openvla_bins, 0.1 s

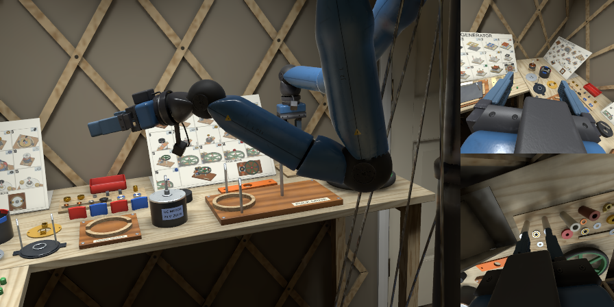R 223 -57 1780, 7 96 26, 98 -11 16, 34. L -251 -62 1024, -92 19 33, 28 -27 92, 94. Base. Camera 531, -7 -96 -26

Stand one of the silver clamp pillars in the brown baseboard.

126 127 127 127 120 126 92 128 128 128 128 128 128 255 128 128 128
